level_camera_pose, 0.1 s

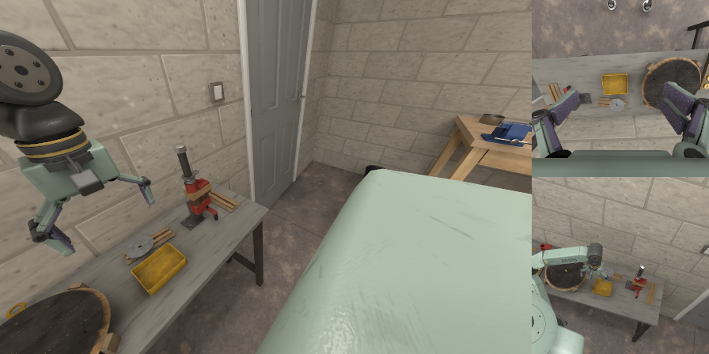R -283 261 222, 0 100 0, -61 0 -80, 120. Base. Camera 614, 0 58 82, 100 0 0
R429565306500600500439500420120 B500500500

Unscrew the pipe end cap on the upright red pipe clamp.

B479474455
